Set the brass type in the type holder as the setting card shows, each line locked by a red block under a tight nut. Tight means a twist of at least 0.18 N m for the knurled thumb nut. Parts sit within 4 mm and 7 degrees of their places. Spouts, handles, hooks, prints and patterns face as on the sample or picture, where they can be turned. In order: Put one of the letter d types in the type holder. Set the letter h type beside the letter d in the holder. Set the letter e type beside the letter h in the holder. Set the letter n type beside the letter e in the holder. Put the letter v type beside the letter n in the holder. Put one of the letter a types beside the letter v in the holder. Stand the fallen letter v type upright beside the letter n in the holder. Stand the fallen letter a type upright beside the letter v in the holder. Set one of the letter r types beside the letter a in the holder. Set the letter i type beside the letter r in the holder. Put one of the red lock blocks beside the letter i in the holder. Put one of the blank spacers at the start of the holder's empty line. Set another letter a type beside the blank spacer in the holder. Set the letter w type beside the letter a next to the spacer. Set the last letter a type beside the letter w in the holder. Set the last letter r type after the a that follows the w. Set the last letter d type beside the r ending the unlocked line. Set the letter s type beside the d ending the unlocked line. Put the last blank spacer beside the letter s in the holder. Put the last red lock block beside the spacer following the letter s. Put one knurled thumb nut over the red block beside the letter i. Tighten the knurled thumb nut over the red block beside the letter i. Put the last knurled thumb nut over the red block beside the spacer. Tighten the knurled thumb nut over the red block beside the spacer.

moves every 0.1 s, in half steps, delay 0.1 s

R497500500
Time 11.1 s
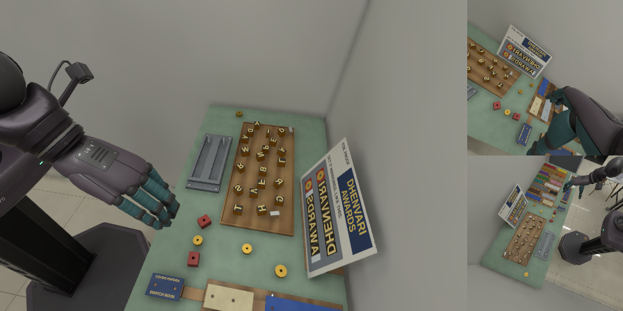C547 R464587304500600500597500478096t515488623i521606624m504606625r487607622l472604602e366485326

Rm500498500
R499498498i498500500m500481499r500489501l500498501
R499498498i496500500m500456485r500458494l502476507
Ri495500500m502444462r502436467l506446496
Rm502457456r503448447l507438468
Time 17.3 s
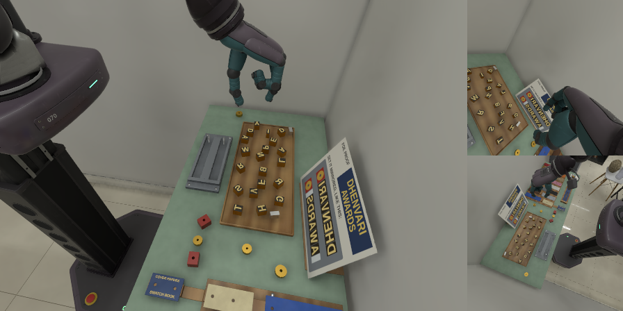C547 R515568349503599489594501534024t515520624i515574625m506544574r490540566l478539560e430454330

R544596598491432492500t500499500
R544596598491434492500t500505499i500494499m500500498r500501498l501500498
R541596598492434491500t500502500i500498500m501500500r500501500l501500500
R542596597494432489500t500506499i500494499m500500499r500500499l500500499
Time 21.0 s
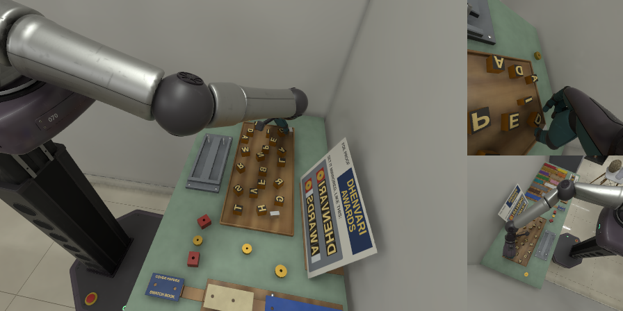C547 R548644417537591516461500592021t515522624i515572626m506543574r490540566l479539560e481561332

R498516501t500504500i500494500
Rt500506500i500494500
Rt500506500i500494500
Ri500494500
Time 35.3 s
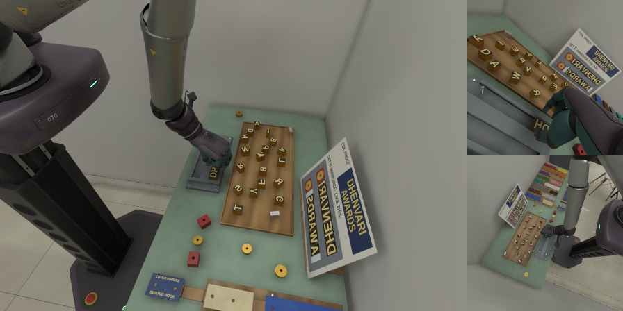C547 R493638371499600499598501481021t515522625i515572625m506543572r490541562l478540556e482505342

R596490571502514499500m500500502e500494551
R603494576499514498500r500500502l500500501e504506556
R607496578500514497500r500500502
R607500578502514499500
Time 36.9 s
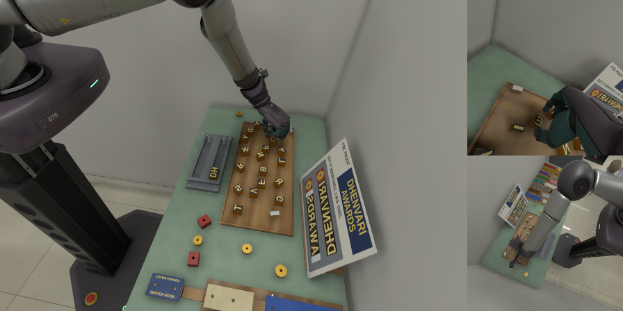C547 R540642404500600500591500460021t515521625i515572625m506543574r490540566l479539559e485521366

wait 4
R497506497
R497514497
R497522497502498499500
R499524498t500506500i500496500
R499520498
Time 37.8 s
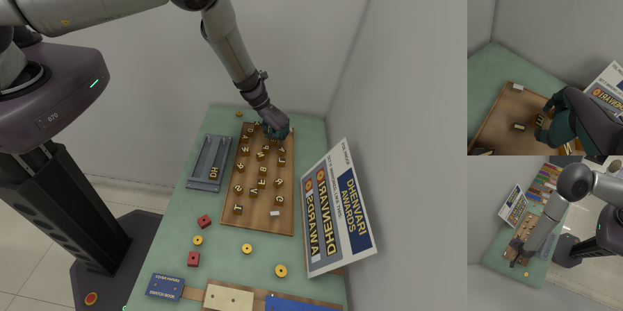C547 R539644404500600500592500460021t515522625i515572625m506543574r490540566l479539559e485523366

R497514500500500500500t500506500i500496500
Rt500505500i500496500
Rt500505500i500496500
Rt500505500i500496500
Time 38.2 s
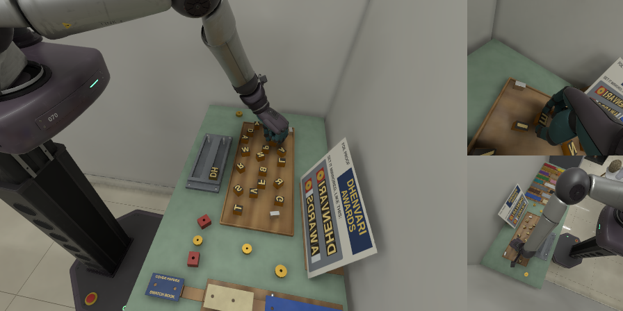C547 R539647404500600500592500460012t515528625i515567625m506543574r490540566l479539559e485525366

Rt500502499i500499499
Rt501505498i501494498m500501499r500500499l500500499
R499496498t501507498i501493498m500500497r500500497l500500497
R499486498l501500497
R497472497m500500497r500500497
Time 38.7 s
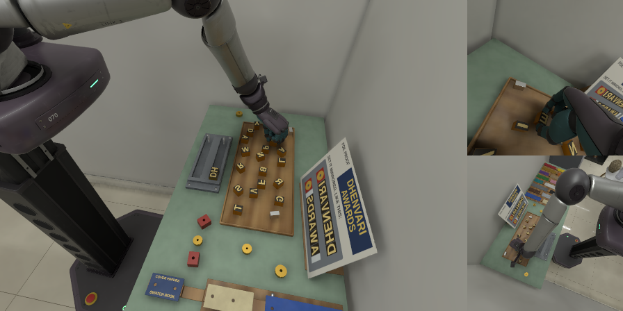C547 R539647404500600500592500460010t515530624i516566625m506543572r491540563l479539557e485525366

R495454497m500500497r499500497l501501498
R489442493m500500497l500500498
R473444483500498500500m500500497r500500497l500500498
R452454469500494500500m500500497r500501497l500500498
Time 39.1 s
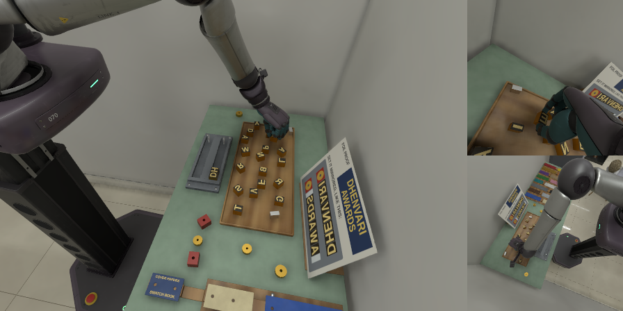C547 R538639404500600500592500460010t515530624i516566625m506543568r490540561l479539555e484518364

R425470455500490500500e493444462
R404478442500488500500m500501498l500501499
R392486433500486500500
R385490428500484500500m500501498r500501499l500501499
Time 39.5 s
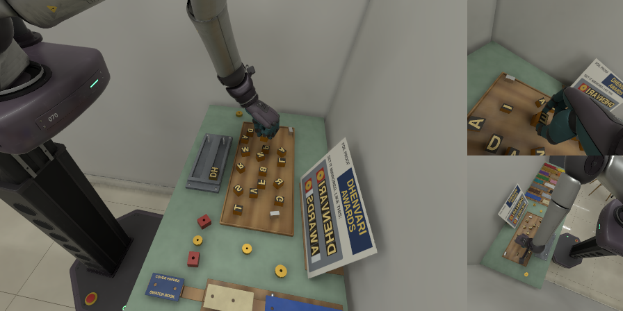C547 R525635395501600500594499466010t515530624i516566625m506544565r490541558l479540553e483508358

R382492428501482502500
R382492428501482502500
R384494430501484502500
R389498433500486500500e498496450
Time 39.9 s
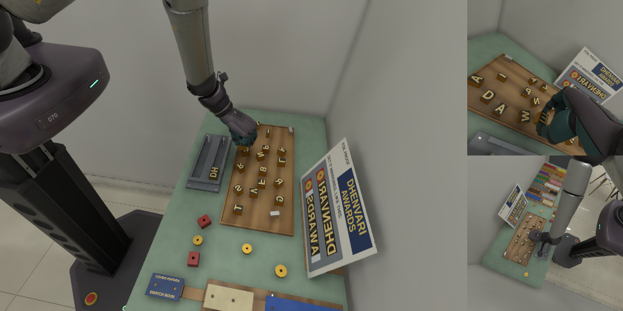C547 R506634384500600501597500476010t515530624i516566625m506545564r490542558l478541552e481502350

R401504441500488500500
R417508451500490500500
R444516466
R465520479
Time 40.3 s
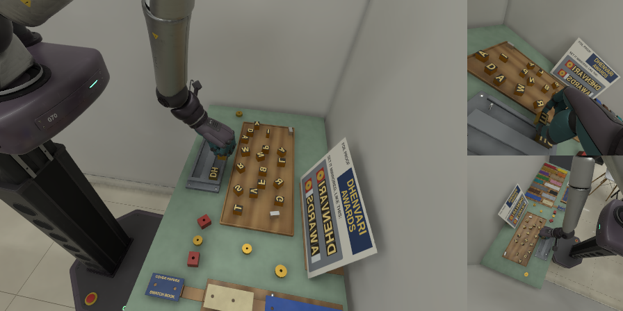C547 R492635375500600501598500482010t515530624i516566625m506545564r490542558l478541552e482504344

R484518490
hold
hold
hold
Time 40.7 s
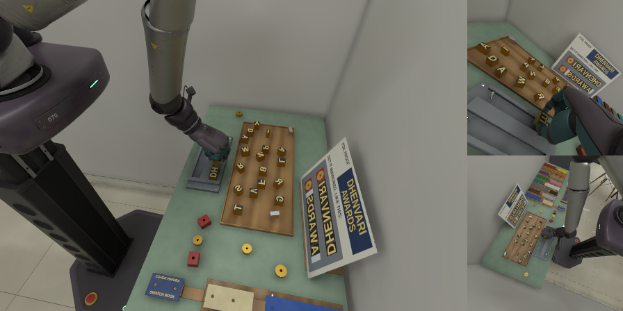C547 R490638374500600500598500482010t515530624i516566625m506545564r490542558l478541552e483507344

hold
R499504498498498501500
R499512498497498503500
R497522497
R497528497498498501500
R497528497
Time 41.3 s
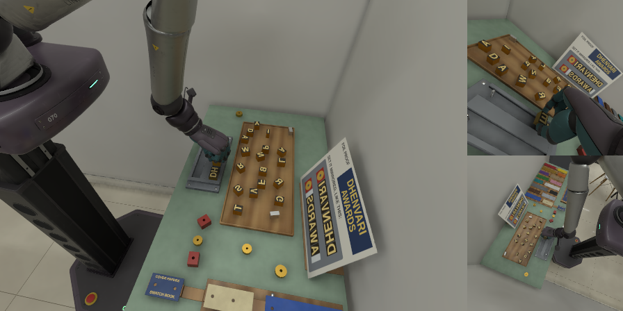C547 R490640374499600499598501483010t515530624i516566625m506545564r490542558l478541552e484510345

R497526497
R497520497
R497514497
hold
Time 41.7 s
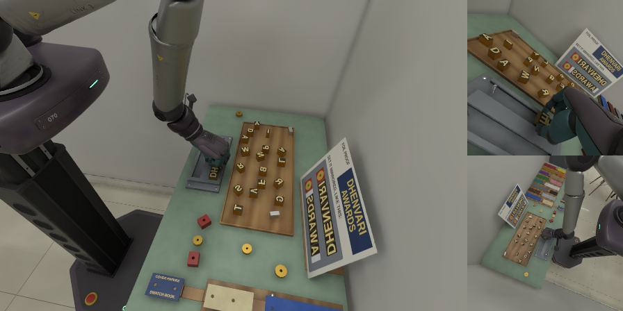C547 R490644374499600499599501483011t515529625i516565625m506545564r490542558l478541552e485513345

R499506496
hold
hold
hold
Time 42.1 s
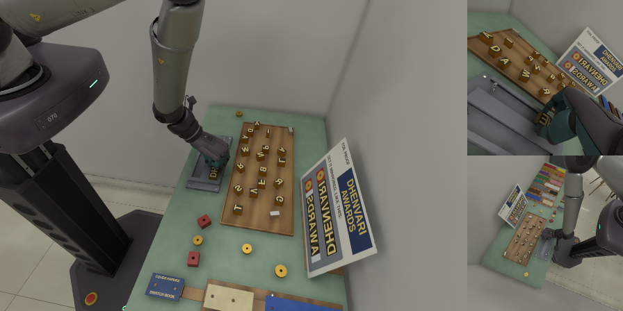C547 R490645374499600499599501483011t516528625i516565625m506545564r490542558l478541552e485514345

R500496497
R499492498
R499486498
R497484500
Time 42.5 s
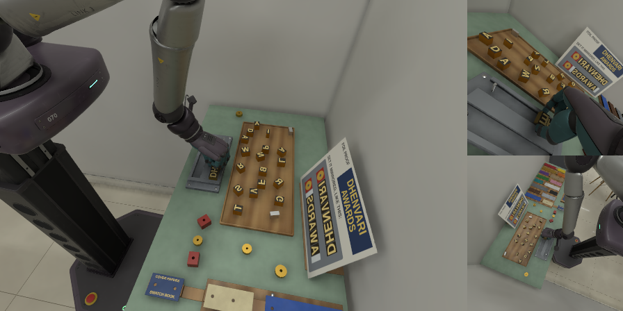C547 R490644373499600499599501483011t516529625i516566625m506545564r490542558l478541552e485513345

R497486500
hold
hold
hold
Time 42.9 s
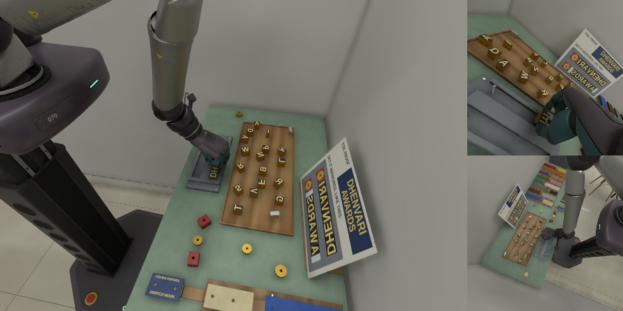C547 R490643374499600499599501483011t515529625i516566625m506545564r490542558l478541552e484512345

hold
R498498501502500509500
R498496501503500516500
R498496501503500516500
R497498500
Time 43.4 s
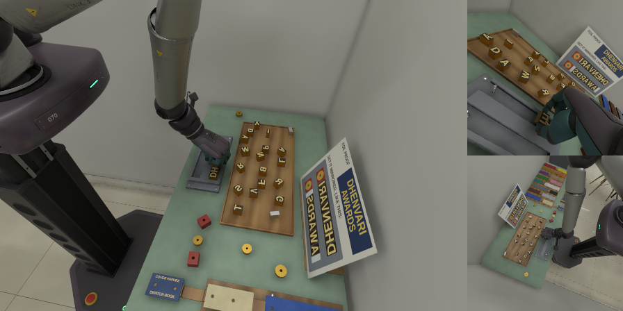C547 R490642374493600500598507483011t515529625i516566625m506545564r490542558l478541552e483509344

R496502498
R497504497
R497508497e502516490
R497508497e504512492
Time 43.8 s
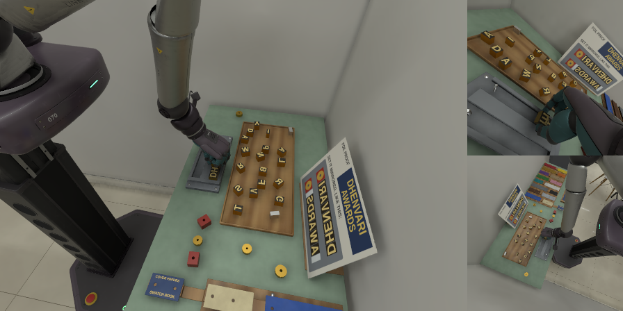C547 R490643374491600500598509483011t515529625i516566625m506545564r490542558l478541552e483509344

R497508497
R497506497
hold
hold
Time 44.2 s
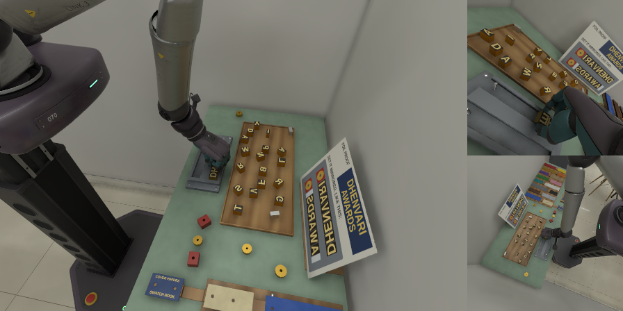C547 R490645374491600500598509483011t515529625i516566625m506545564r490542558l478541552e484511343

Rt499507498
R499500498
hold
hold
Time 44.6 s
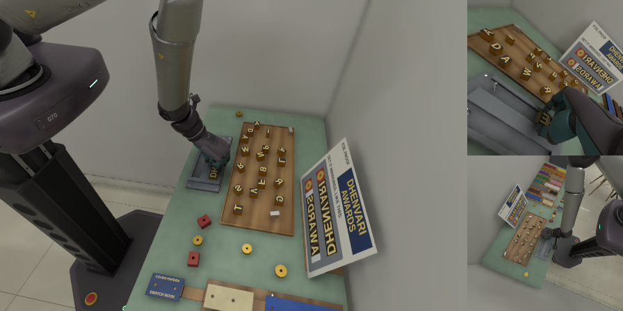C547 R490645374491600500598509483011t514529624i516566625m506545564r490542558l478541552e484511343

Rt500504499i500497499
R499498498t500501500i500501500
Rt500498500i500503500
R499496498t500499500i500501500
R497486500t500497500i500503500
R497472500t500494500i500504500m500500501r500500501l500500501
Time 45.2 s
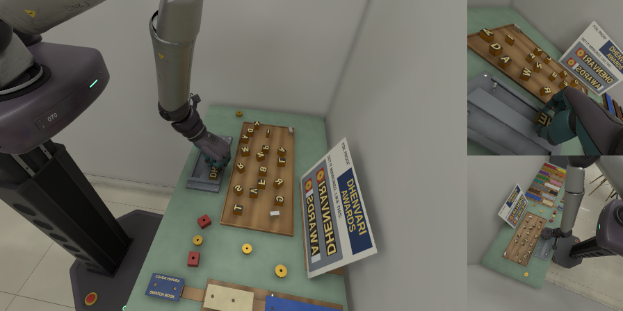C547 R490644373491600500598509483014t514528625i516568625m506545564r490542558l478541552e484510343

R504458502500498500500m500499505r500500502l501498502
R517452505500494497500m500500506r500497504l501497503
R540460514500484497500t501498500m500500506r500497504l501498503
R567474523501474494500m500500505r500498504l500501504
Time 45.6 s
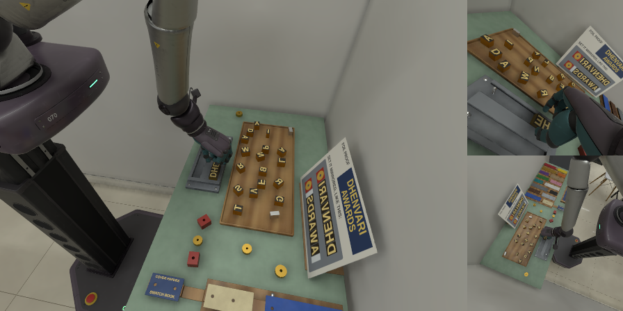C547 R491638374492600500599508485021t514522625i516572625m506544569r490540561l479538555e481503343

R596488533501462494500m500499504l500501504
R614498539501454492500m500500502r500500502
R622502543501450492500m500500502r500500502
R618506541502450490500m500500501
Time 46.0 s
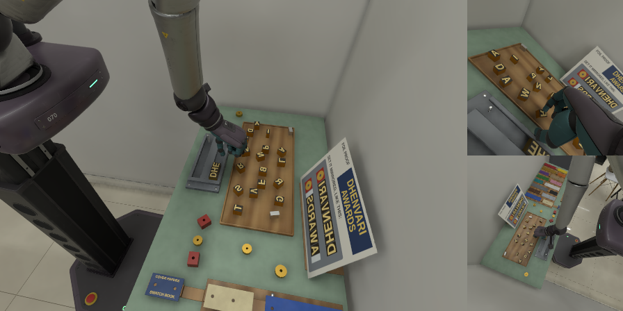C547 R507636380495600499600505506021t515522625i516572625m506543573r490539564l479539559e481501345

R603510535504456492500r500501501e510534484
R584516527502466493500r500501501e513544481
R555522517502478496500e512540483
R530524509e511538488
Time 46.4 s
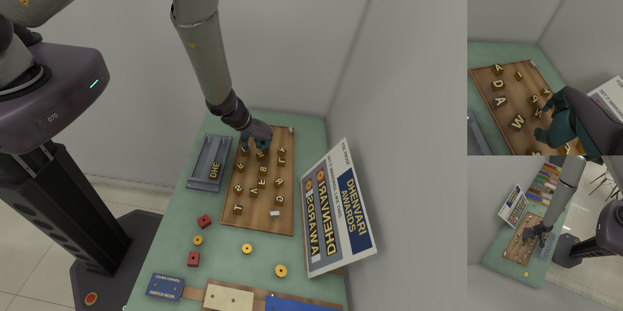C547 R524639386499600499596501530021t515522625i516572625m506543574r490540566l479539559e483507343

R511520504e508528491
R501510502502498499500e505516496
hold
hold
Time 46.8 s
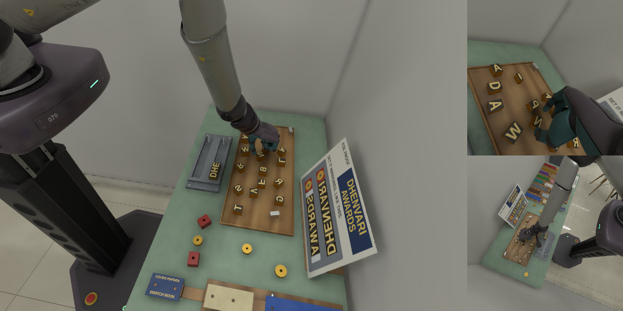C547 R527642387500600499594501533021t515522625i516572625m506543574r490540566l479539559e484510342

hold
hold
R497506497
R497516497502500499500
R497524497
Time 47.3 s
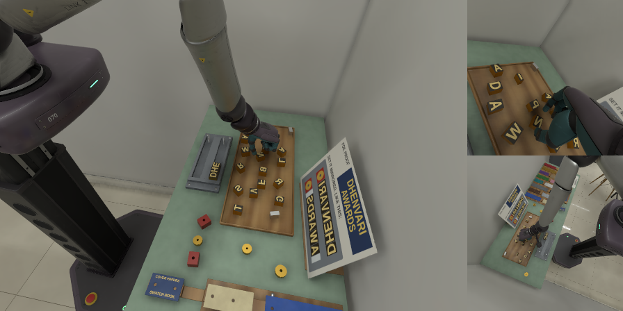C547 R527642387500600500594500533021t515522625i516572625m506543574r490540566l479539559e484511342

R496526498t500506500i500497501
R497520500
R497514500i500496500
R499506498t500505500i500494500
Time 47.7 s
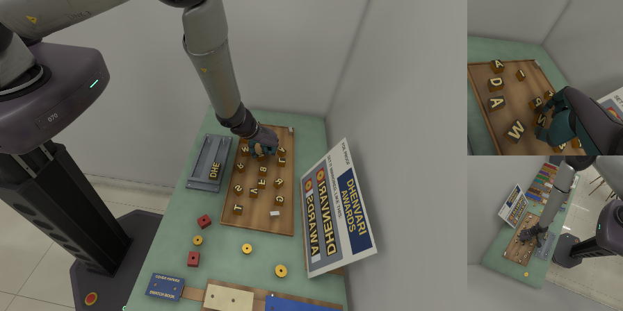C547 R526646387500600500594500533015t515526625i516570626m506543574r490540566l479539559e485515341

Rt500505500i500494500
Rt500505500
Rt500502499i500497499
Rt500506498i500493498m500500498r500500498l500500499
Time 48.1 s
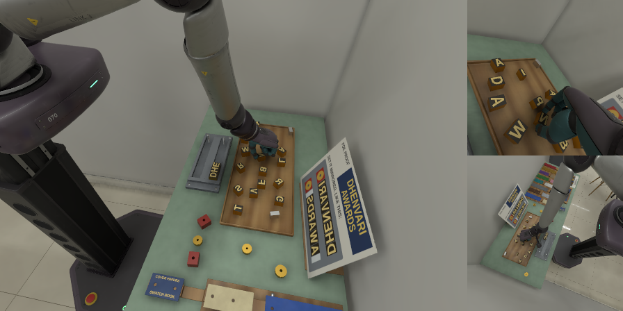C547 R527647386500600500594500533011t515529625i516566626m506543574r490540566l479539559e485515341

R497498500t501507498i501492498m500500497r500500497l500500497
R497486500t501508498i501492498m500500497
R497470500m500500497r500500497
R496450498t500508498m500500497r500500497l501501498
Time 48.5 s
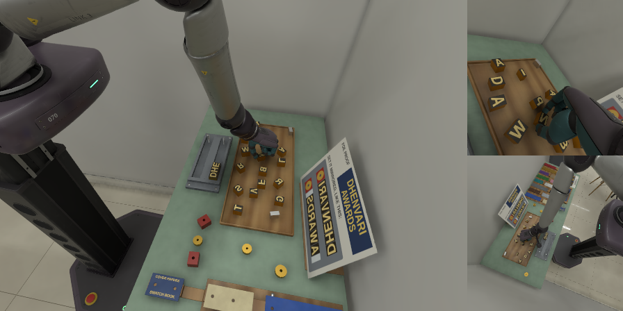C547 R526646387500600500594500533010t515529624i516565626m506544571r491540563l479539557e485514341

R489438496499504498500m500500497l501501498
R468442492500512500500m500500497r500500497l501501498
R444454488500522500500m500500497l500500498
R412470481500536500500e488464507
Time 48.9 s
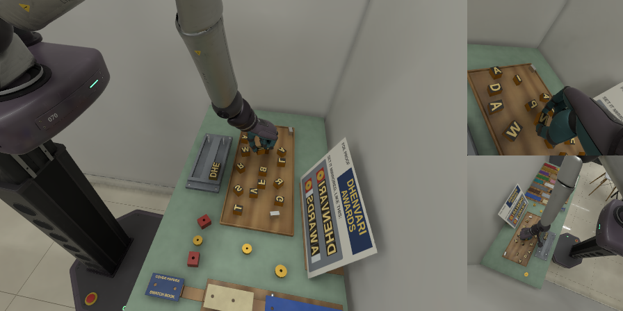C547 R523637386500600500596500528010t515529624i516565626m507544567r491540559l479540554e482505342

R387480475500548500500t501508498m500501498r499501499l500501498
R372486472500554500500
R369490472500554500500
R386496477500546500500m500500499r500501499
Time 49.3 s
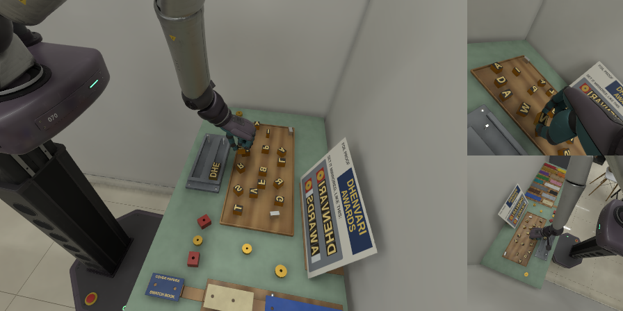C547 R504634382501600501600499500010t515529624i515565626m507545565r490541558l479541552e481502344

R407504480498538501500
R437516486498526501500
R462524492
R482520497500506500500
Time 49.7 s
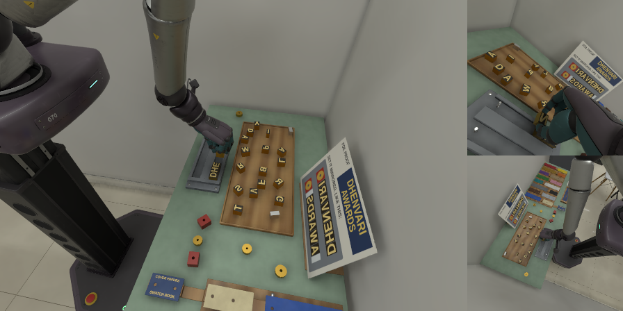C547 R492636379500600500598500483010t515529624i515565626m507544565r490541558l479541552e483506347

hold
hold
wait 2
R497504497
R496512495499498498500
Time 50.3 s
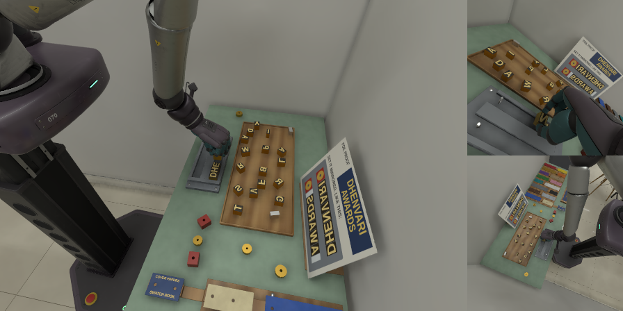C547 R491638379500600500598500482010t515529624i515565626m507544565r490541558l479541552e483508347

R496522495
R496528495
R497528497e509534495
R497526497e507532497
